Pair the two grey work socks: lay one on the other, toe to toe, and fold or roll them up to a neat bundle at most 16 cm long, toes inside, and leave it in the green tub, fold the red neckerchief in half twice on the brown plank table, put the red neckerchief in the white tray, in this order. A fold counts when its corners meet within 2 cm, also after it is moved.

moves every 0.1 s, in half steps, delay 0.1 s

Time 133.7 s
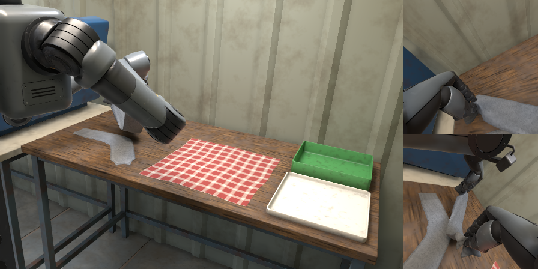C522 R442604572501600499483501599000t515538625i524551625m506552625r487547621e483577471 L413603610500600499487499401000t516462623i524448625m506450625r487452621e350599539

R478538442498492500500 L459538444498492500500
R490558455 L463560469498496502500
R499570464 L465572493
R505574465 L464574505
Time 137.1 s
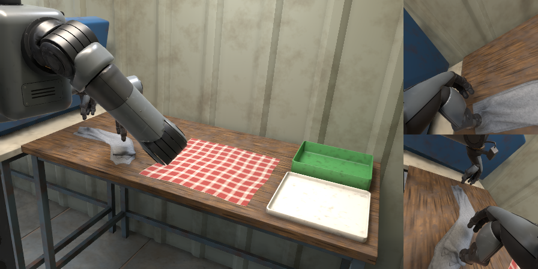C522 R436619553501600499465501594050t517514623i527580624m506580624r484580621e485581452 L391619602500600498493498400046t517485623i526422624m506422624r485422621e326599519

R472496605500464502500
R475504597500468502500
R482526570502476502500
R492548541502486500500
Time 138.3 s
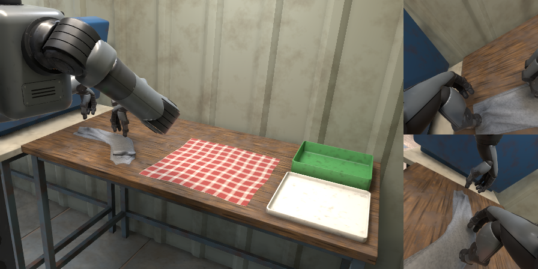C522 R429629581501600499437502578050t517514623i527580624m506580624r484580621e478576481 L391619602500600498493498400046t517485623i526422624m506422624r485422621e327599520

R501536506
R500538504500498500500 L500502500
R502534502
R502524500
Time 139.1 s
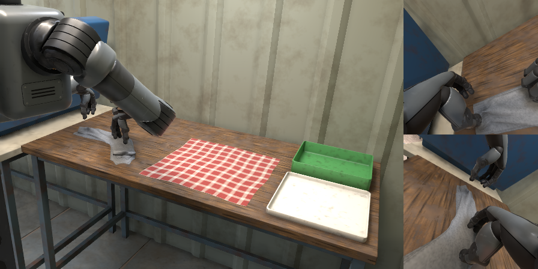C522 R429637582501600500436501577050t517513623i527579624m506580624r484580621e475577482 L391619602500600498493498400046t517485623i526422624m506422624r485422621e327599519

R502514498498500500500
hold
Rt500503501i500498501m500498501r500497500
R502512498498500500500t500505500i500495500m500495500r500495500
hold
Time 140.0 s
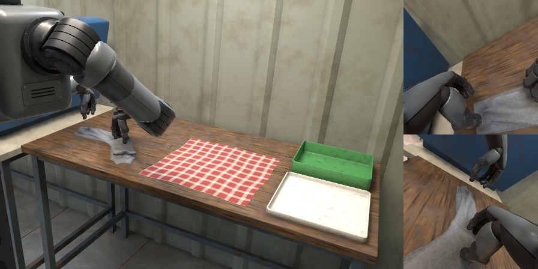C522 R428637582501600500435500576040t517517624i526574625m506573624r485572621e475578482 L391619602500600498493498400046t517485623i526422624m506422624r485422621e327599519

Rt500505500m500496500r500495500
Rt500505500i500495500m500496501r500495500
Rt500506500i500495500m500496501r500495500
Rt501506500i500495500m500496500r500495500
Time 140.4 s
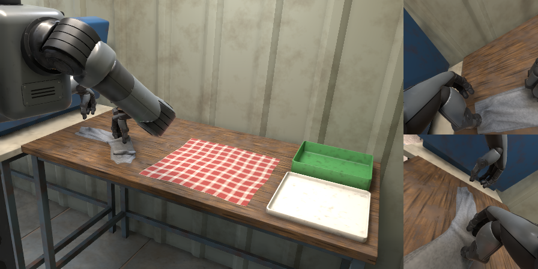C522 R428637582501600500435501576033t516520624i526570625m506569625r486566621e475577482 L391619602500600498493498400046t517485623i526422624m506422624r485422621e327599519

Rt501506500i500495500m500495500r500495500
R504512498t501507500i499495500m500495500r500495500
Rt500507500i499494500m500495500r500495500
Rt500507500i499494500m500495500r500495500
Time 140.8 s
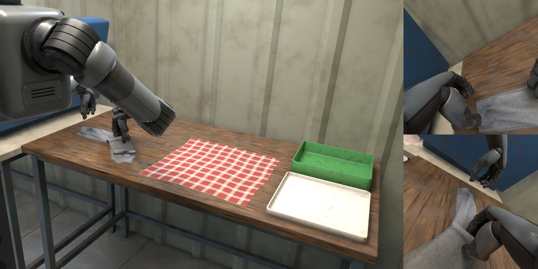C522 R428637582501600500435501576022t517525624i525565625m506563624r486560621e475577482 L391619602500600498493498400046t517485623i526422624m506422624r485422621e327599519

R504514500t500507499i499494499m500495500r500495500
Rt500508499i499494499m500495500r500495500
Rt501508499i499494500m500495500r500495500
R504512498m500495500r500495500
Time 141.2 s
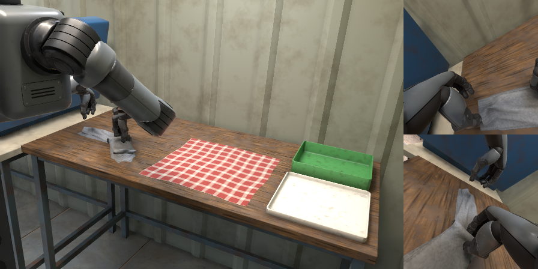C522 R428637582501600500435501576010t516531624i525558625m506557624r487554621e475577482 L391619602500600498493498400046t517485623i526422624m506422624r485422621e327599519

Rt501501500i499494500m500495500r500495500
R504514498i499493499m500495500r500496500
Ri499492499m500494500
Ri499493498m500494499
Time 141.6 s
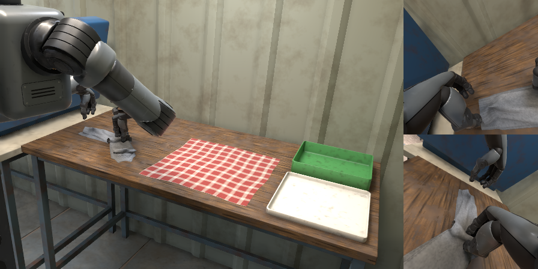C522 R428637582501600500435500576006t516531624i524554626m506553625r487548621e475577482 L391619602500600498493498400046t517485623i526422624m506422624r485422621e327599519

Rt502515496i499492497m500497498
R504514498t503528491i499486494m500494496
Rt505536485i498482491m500492495
hold
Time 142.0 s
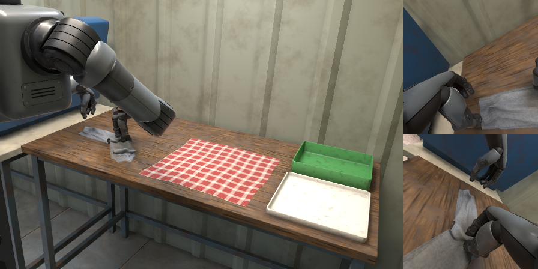C522 R428637582501600500435501576003t516532624i524551625m506552625r487548621e475577482 L391619602500600498493498400046t517485623i526422624m506422624r485422621e327599519

Rt505534485m500490495
hold
Rt505534485i498481491
hold
R504508498
R504486498
R502458500 L502502502
R502428500
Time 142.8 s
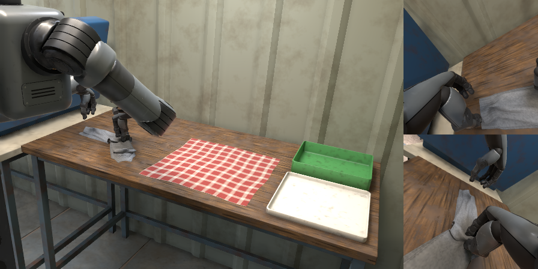C522 R429636581501600499435501576002t515533624i524551625m506552625r487548621e476577482 L391619602500600498493498400046t517485623i526422624m506422624r485422621e327599519

R500412498 L502500500
R502408498m500489494 L502500502
R500408500
R502408502500500500500 L502502502
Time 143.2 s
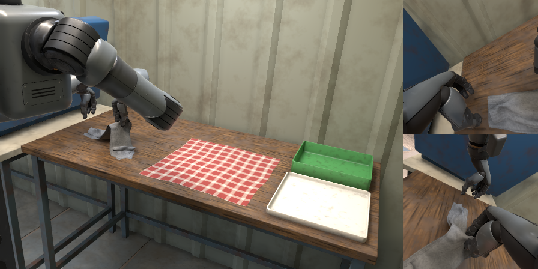C522 R429618581501600499436501576002t515533624i524551625m506552625r487548621e480573483 L391618602500600498493498400046t517485623i526422624m506422624r485422621e327599520

R501410506500502500500
R498414520500506500500 L504500500
R498420540500512500500
R498436562498520500500 L502502502
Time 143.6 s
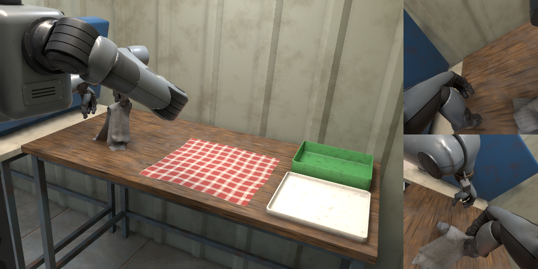C522 R429598583501600500437501578002t515533624i524551625m506552625r487548621e483566487 L391618602500600498493498400046t517485623i526422624m506422624r485422621e327599520

R495452579498524502500 L502502504
R494462589500528502500
R494466591502528500500 L502500502
R494468591502528500500
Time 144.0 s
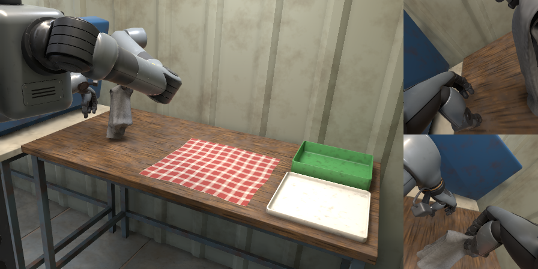C522 R428586599500600498451501587002t515533624i524551625m506552625r487548621e476558499 L392618603500600498493498400046t517485623i526422624m506422624r485422621e328600521

R496470589502528500500t506534485 L502500500
R497476573500524500500
R497482553502518500500 L502502502
R501492528
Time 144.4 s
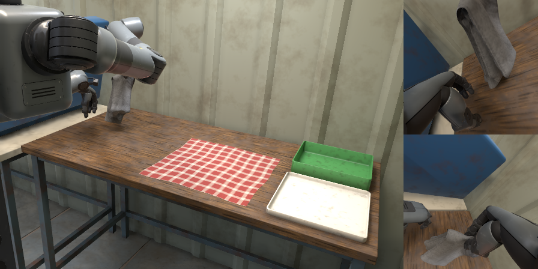C522 R426579617500600498469502595002t515533624i524551625m506552625r487548621e464548512 L392618603500600498493498400046t517485623i526422624m506422624r485422621e328600521

hold
hold
hold
hold
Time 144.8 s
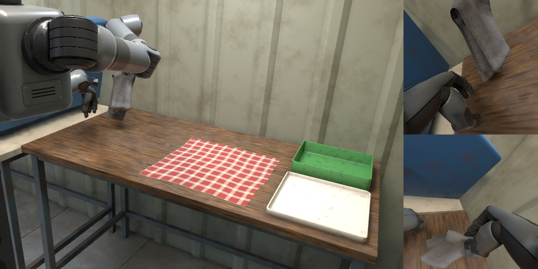C522 R426578621500600499473501596002t515533624i524551625m506552625r487548621e461545514 L392617603500600498493498400046t517485623i526422624m506422624r485422621e328600521

L500502500
R500502502
R500502502
R500502502
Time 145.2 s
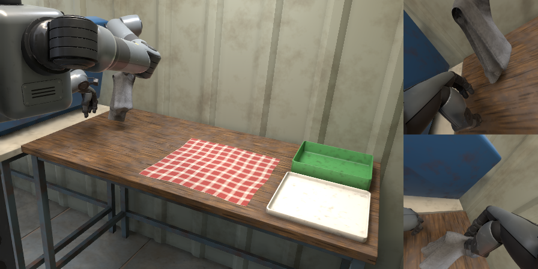C522 R426578621500600499473501596002t515533624i524551625m506552625r487548621e461545514 L392617603500600498493498400046t517485623i526422624m506422624r485422621e328600521

hold
hold
hold
hold
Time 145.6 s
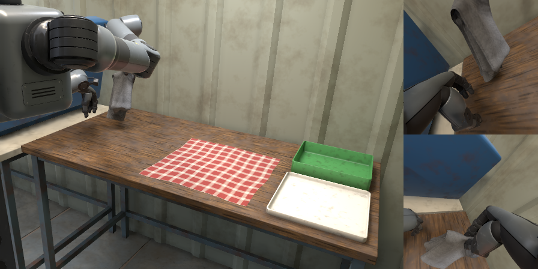C522 R426578621500600499473501596002t515533624i524551625m506552625r487548621e460545514 L392617603500600498493498400046t517485623i526422624m506422624r485422621e328600521

hold
hold
hold
hold
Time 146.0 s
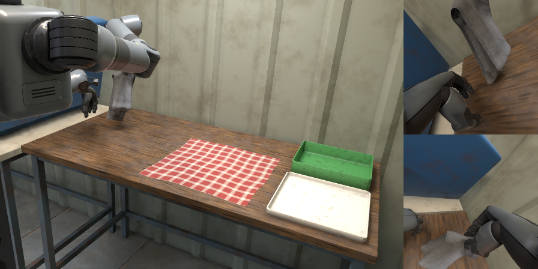C522 R426578621500600499473501596002t515533624i524551625m506552625r487548621e460545514 L392617603500600498493498400046t517485623i526422624m506422624r485422621e328600521

hold
hold
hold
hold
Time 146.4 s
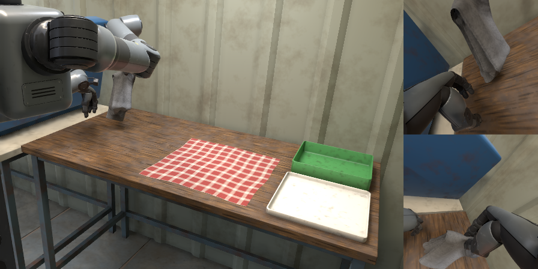C522 R426578621500600499473501596002t515533624i524551625m506552625r487548621e460545514 L392617603500600498493498400046t517485623i526422624m506422624r485422621e328600521

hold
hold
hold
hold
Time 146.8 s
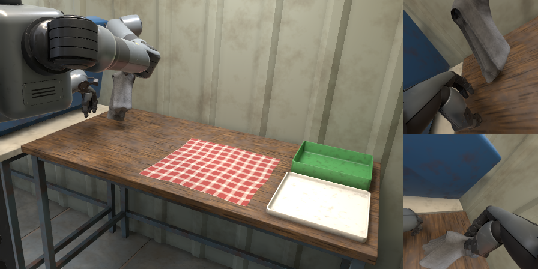C522 R426578621500600499473501596002t515533624i524551625m506552625r487548621e460545514 L392617603500600498493498400046t517485623i526422624m506422624r485422621e328600521

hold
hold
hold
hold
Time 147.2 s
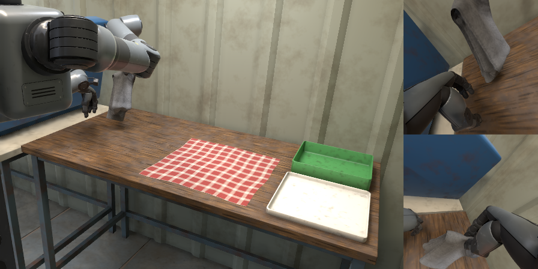C522 R426578621500600499473501596002t515533624i524551625m506552625r487548621e460545514 L392617603500600498493498400046t517485623i526422624m506422624r485422621e328600521

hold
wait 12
R505526487
R508550475
R512560461
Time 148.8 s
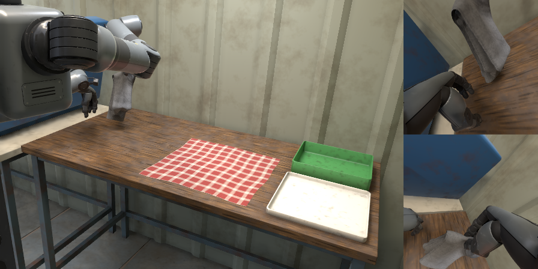C522 R426580620500600500473500596002t515533624i524551625m506552625r487548621e461547513 L392617603500600498493498400046t517485623i526422624m506422624r485422621e328600521

R517556450e542544460
R519554442e546542453
R520550438e545540450
R520544434
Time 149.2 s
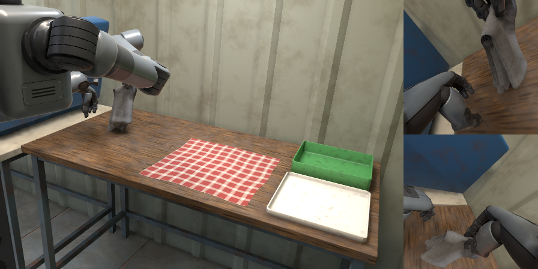C522 R429592610500600500473500596002t515533624i524551625m506552625r487548621e470557504 L392617603500600498493498400046t517485623i526422624m506422624r485422621e328599521

R520538432
R520528432
R520518434498502500500
R518508440
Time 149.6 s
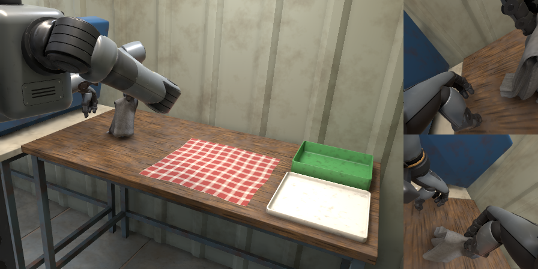C522 R433599596500600500473500596002t515533624i524551625m506552625r487548621e478566492 L392617603500600498493498400046t517485623i526422624m506422624r485422621e328600521

R515504450
R510504473
R503504492
hold
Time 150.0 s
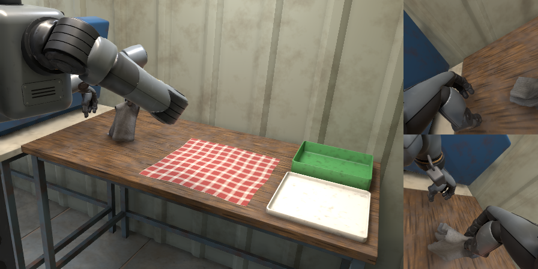C522 R436600585500600500474500596002t515533624i524551625m506552625r487548621e483569483 L392617603500600498493498400046t517485623i526422624m506422624r485422621e328600521

hold
hold
hold
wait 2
R506514479
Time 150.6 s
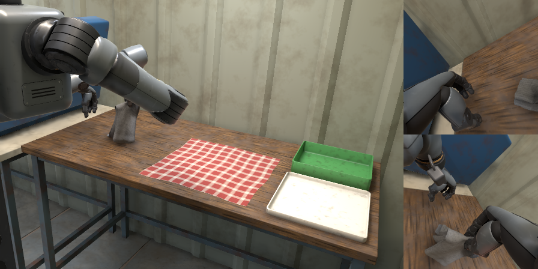C522 R436600585500600499474501596002t515533624i524551625m506552625r487548621e483569483 L392617603500600498493498400046t517485623i526422624m506422624r485422621e328600521

R510526457500504500500
R514536440500506500500
R516538432500506500500
R516542430500506500500
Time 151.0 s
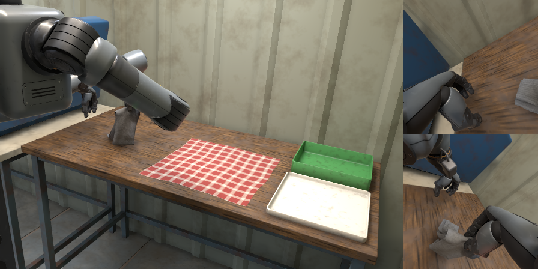C522 R438605577500600499476501597002t515533624i524551625m506552625r487548621e485572475 L392617603500600498493498400046t517485623i526422624m506422624r485422621e328600521

R514544432500506500500
R514546434498506500500
R514548434498506500500
R512550437500506500500
